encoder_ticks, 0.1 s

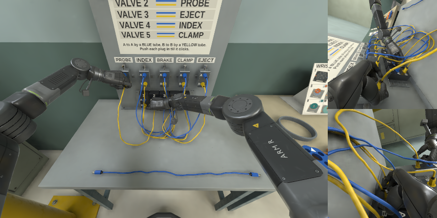R joints 92 4 -126 47 14 21 46, 685 66 55, 61 22 -76, -10 97 20, 7, tips 16 31 106, 18 63 108, 6 43 74, -10 40 66, -22 40 59. L joints 92 37 -83 50 135 -60 -104, 689 217 210, 55 -22 -80, 9 98 -20, 7, tips 18 -31 107, 18 -62 107, 7 -44 74, -10 -41 64, -21 -39 59. Torso joints 264. Base. Head 0 38. Camera 113 2 561, 75 0 -66, 0 -100 0
3097,2098,615,2585,2202,2284,2568,7,16,31,106,18,63,108,6,43,74,-10,40,66,-22,40,59,3097,2470,1106,2613,3582,1367,861,7,18,-31,107,18,-62,107,7,-44,74,-10,-41,64,-21,-39,59,264,0,0,2048,2049,2476

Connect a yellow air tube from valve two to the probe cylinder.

3098,2100,616,2588,2202,2284,2567,7,17,31,106,18,62,108,6,43,74,-10,40,66,-21,39,59,3096,2469,1107,2611,3582,1367,860,7,18,-31,107,18,-62,107,7,-44,74,-10,-40,66,-21,-39,60,264,0,0,2048,2048,2475
